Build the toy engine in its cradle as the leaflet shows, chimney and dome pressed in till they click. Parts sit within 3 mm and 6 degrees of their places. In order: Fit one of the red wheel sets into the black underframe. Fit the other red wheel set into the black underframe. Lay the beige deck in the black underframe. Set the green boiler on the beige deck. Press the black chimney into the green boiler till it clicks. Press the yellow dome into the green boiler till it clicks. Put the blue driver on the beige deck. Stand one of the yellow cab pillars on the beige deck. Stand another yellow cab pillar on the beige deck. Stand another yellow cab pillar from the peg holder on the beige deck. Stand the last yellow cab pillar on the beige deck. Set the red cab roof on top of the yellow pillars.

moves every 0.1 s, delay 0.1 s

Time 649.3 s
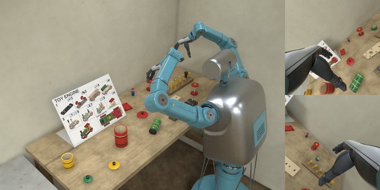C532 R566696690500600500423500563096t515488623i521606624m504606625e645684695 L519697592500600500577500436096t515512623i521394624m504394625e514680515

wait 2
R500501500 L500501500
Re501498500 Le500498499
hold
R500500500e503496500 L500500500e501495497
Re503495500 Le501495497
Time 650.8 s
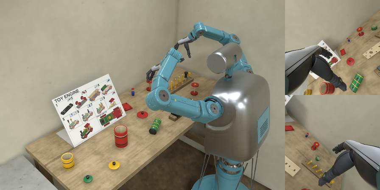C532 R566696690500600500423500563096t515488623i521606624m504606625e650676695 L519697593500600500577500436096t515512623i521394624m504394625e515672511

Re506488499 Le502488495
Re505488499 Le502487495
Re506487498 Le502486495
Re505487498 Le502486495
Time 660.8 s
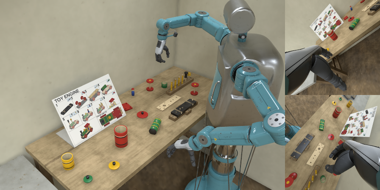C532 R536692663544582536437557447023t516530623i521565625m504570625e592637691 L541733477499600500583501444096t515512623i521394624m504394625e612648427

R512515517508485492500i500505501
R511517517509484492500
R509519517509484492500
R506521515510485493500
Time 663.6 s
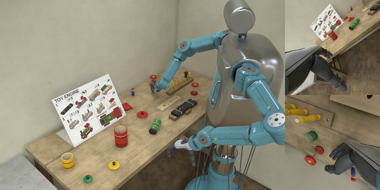C532 R516758694460500592500600500032t515524625i521570626m504571625e570677667 L541733477499600500583501444096t515512623i521394624m504394625e612648427

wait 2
R502494503
R505491508
R512495518500498500500
R518502526500497500500
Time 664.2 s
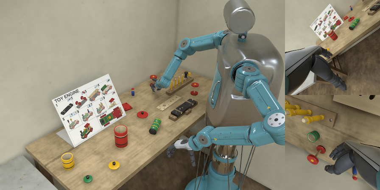C532 R518756698459500591500600500032t515524625i521570626m504571625e572674671 L541733477499600500583501444096t515512623i521394624m504394625e612648427

R518504528500497500500e522501519
R514504524500497500500
R507504517
R500503510
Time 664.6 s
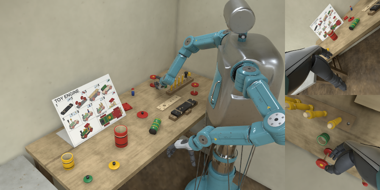C532 R523757707456500590500600500032t515524625i521570626m504571625e579674677 L541733477499600500583501444096t515512623i521394624m504394625e612648427

R498502506
R498501503
hold
hold
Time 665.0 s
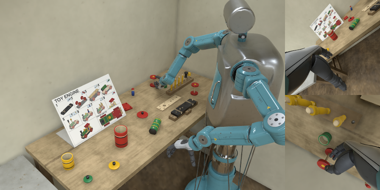C532 R523758710456500590500600500032t515524625i521570626m504571625e579675677 L541733477499600500583501444096t515512623i521394624m504394625e612648427

R500500500
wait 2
R497500506
R495500511
R494500512
R495500510
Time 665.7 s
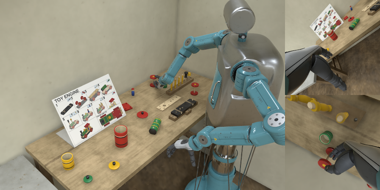C532 R521758713456500590500600500032t515524625i521570626m504571625e579675677 L541733477499600500583501444096t515512623i521394624m504394625e612648427

R497500507
R498500503
hold
hold
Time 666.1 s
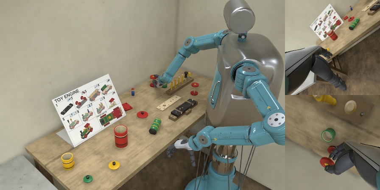C532 R520758715456500590500600500032t515524625i521570626m504571625e579675677 L541733477499600500583501444096t515512623i521394624m504394625e612648427

hold
Rt500507500i500494500m500495500
R500500501
Rt500507500i500494500m500495500
Rt500505500i500494500m500495500
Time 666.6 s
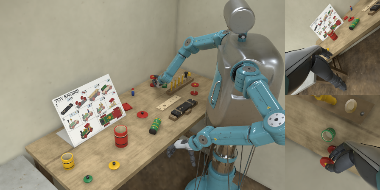C532 R520758715456500590500600500020t515530625i521564626m504566625e579675677 L541733477499600500583501444096t515512623i521394624m504394625e612648427

Rt500505500i500494500m500495500
Rt500505500i500494500m500495500
Rt500505500i500494500m500495500
Rt500500499i500498499m500495500
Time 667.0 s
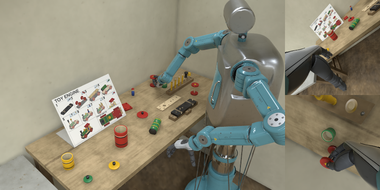C532 R520758715456500590500600500010t516534625i521558626m504560625e579675677 L541733477499600500583501444096t515512623i521394624m504394625e612648427

Ri500499499m500495500
Rt500508498i500494498m500500499
Rt501515497i499491498m500499499
Rt501520494i499488496m500497498
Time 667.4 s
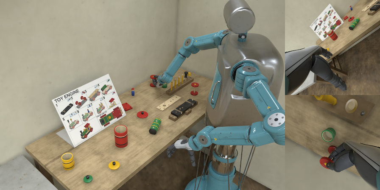C532 R520758715456500590500600500009t515534625i521557626m504558625e579675677 L541733477499600500583501444096t515512623i521394624m504394625e612648427

Ri499487496m500495498
Ri499487495
hold
hold
R500492499
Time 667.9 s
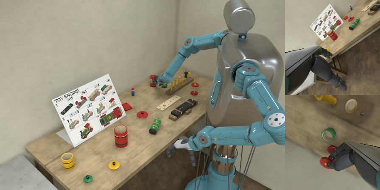C532 R520758715456500590500600500007t515536625i521557626m504558625e579675677 L541733477499600500583501444096t515512623i521394624m504394625e612648427

R500484497499500499500
R499480488494498497500
R498480476489497495500
R498480464487497493500
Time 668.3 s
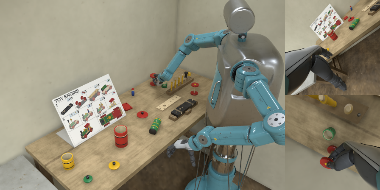C532 R520752711454507589503600494007t515536625i521557626m504558625e581668682 L541733477499600500583501444096t515512623i521394624m504394625e612648427

R498480456485496492500
R499482451484496491500e499479506
R500483450484496491500e497482503
R502484450485496491500e496485501
